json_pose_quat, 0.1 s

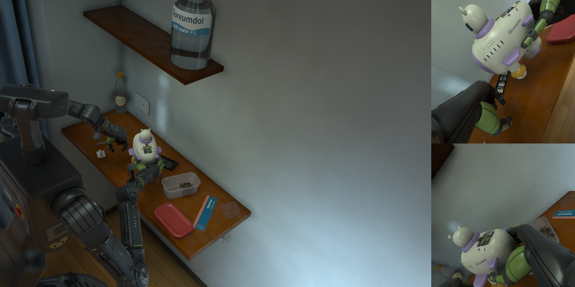R 458 18 177, 45 88 -13, 89 -46 -3, 73, tips 15 3 125, 21 92 126, 3 90 125, -12 85 121, -28 104 102. L 432 187 120, 4 9 -100, -88 47 1, 16, tips 15 -25 125, 15 -68 125, 7 -43 74, -10 -40 66, -21 -39 59. Base. Camera -299 -939 1271, 61 49 -62, 71 -69 14
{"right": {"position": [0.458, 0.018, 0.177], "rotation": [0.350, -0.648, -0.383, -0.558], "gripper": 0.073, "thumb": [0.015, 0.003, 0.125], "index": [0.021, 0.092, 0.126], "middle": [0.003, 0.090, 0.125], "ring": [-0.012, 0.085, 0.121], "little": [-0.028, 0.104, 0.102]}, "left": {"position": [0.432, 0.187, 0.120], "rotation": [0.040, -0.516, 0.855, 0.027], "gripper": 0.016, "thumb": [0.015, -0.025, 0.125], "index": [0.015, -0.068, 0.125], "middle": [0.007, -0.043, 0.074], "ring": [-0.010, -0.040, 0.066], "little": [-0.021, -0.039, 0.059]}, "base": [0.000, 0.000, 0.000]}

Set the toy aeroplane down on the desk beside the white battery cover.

{"right": {"position": [0.458, 0.017, 0.178], "rotation": [0.350, -0.647, -0.383, -0.559], "gripper": 0.058, "thumb": [0.020, 0.057, 0.112], "index": [0.021, 0.055, 0.122], "middle": [0.005, 0.070, 0.122], "little": [-0.028, 0.105, 0.101]}, "left": {"rotation": [0.040, -0.516, 0.855, 0.028]}, "base": [-0.005, 0.047, -0.001]}
